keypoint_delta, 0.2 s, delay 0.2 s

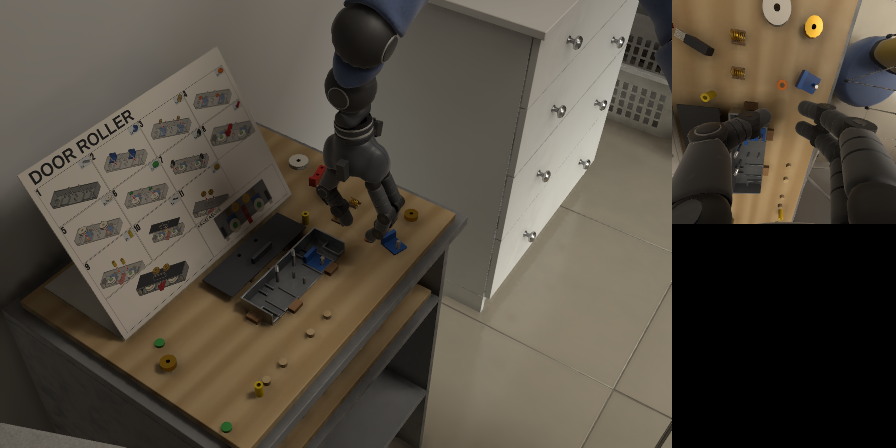R 41 935 983, 8 100 -3, 86 -8 -50, 33, tips 0 -29 176, 15 27 178, -15 27 178. Base. Camera 1023, 0 69 72, 100 0 0

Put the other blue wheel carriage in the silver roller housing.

R541507515482499463505502528t500499500i500500500m500500500 B500500500
